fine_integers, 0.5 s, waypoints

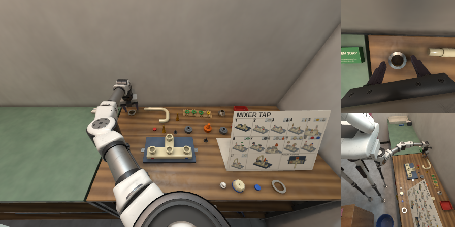R 841 411 837, 16 8 -98, 44 -90 0, 68. Base. Head 11 45. Camera 250 16 1446, 70 14 -70, 20 -98 0
84095,41114,83733,-30119,-7019,-2671,6761,0,0,0,1971,7786

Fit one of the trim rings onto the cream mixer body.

83721,41362,81666,-30119,-7023,-2670,6761,-1,1,0,1996,7782
